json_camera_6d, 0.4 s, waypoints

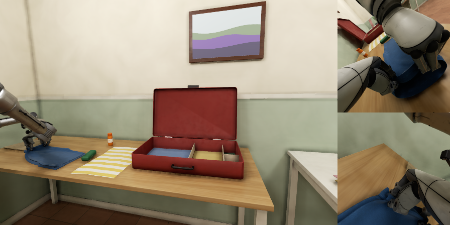R -1096 288 1420, 1 99 14, -96 -3 29, 1, tips 16 33 134, 25 49 134, 4 51 135, -11 52 131. L -1062 271 1532, 2 99 14, -96 -2 29, 1, tips 19 -51 132, 24 -68 135, 6 -67 135, -12 -63 131. Base. Camera 509, -2 -99 -14
{"right": {"position": [-1.096, 0.288, 1.420], "rotation": [-0.288, 0.136, -0.948, -0.957, -0.030, 0.287], "gripper": 0.001, "thumb": [0.016, 0.033, 0.134], "index": [0.025, 0.049, 0.134], "middle": [0.004, 0.051, 0.135], "ring": [-0.011, 0.052, 0.131]}, "left": {"position": [-1.062, 0.271, 1.532], "rotation": [-0.286, 0.140, -0.948, -0.958, -0.020, 0.286], "gripper": 0.001, "thumb": [0.019, -0.051, 0.132], "index": [0.024, -0.068, 0.135], "middle": [0.006, -0.067, 0.135], "ring": [-0.012, -0.063, 0.131]}, "base": [0.000, 0.000, 0.000]}

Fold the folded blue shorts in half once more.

{"right": {"position": [-1.131, 0.282, 1.429], "rotation": [-0.288, 0.142, -0.947, -0.957, -0.019, 0.288], "gripper": 0.000, "thumb": [0.021, 0.070, 0.118], "index": [0.019, 0.031, 0.124], "middle": [0.005, 0.040, 0.129], "ring": [-0.011, 0.052, 0.131]}, "left": {"position": [-1.096, 0.267, 1.542], "rotation": [-0.293, 0.140, -0.946, -0.956, -0.020, 0.294], "gripper": 0.000, "thumb": [0.022, -0.079, 0.116], "index": [0.022, -0.048, 0.128], "middle": [0.006, -0.058, 0.131], "ring": [-0.012, -0.064, 0.131]}, "base": [0.000, 0.000, 0.000]}
